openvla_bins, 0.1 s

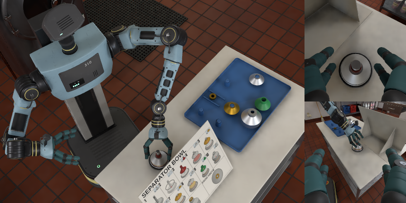R -314 182 1549, 94 -1 35, 22 78 -58, 112, tips 19 -66 131, 19 66 131, -19 66 131, -19 -66 131. L 27 238 1707, 1 98 20, -99 -2 12, 81, tips 19 49 131, 19 -48 132, -19 -48 131, -19 48 131. Base. Camera 1627, -9 -55 -83

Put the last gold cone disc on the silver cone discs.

128 128 128 128 128 128 255 128 128 128 128 128 128 128 128 128 128 128 128 133 115 122 128 126 125 196 128 128 128 128 128 128 128 128 128 128 128 128 128 128 128
